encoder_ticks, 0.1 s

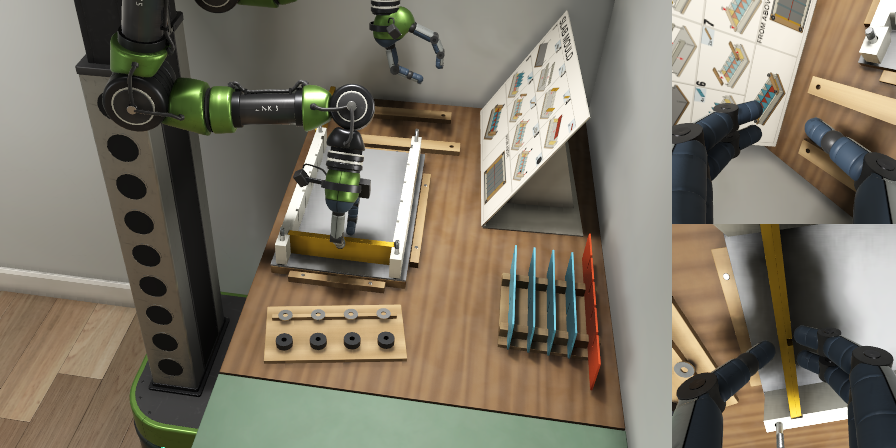R joints -8 -20 112 -35 -99 -84, 324 -239 939, -2 8 -100, 4 100 8, 16, tips 0 -16 145, 12 17 146, -12 18 146. L joints 7 -20 124 15 -103 -1, 430 202 1037, 68 -16 -71, -73 -20 -65, 36, tips 0 26 145, 12 -26 146, -12 -26 146. Torso joints 816. Base. Camera 496 -1257 1833, -14 75 -64, 98 17 0
1960,1825,3321,1651,923,1093,16,0,-16,145,12,17,146,-12,18,146,2129,1823,3464,2221,879,2040,36,0,26,145,12,-26,146,-12,-26,146,816,0,0,2048

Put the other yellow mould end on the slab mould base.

1994,1821,3399,1644,892,1070,23,0,-20,145,12,19,147,-12,19,146,2098,1774,3500,2175,946,1764,40,0,29,146,12,-28,147,-12,-28,147,816,0,0,2048
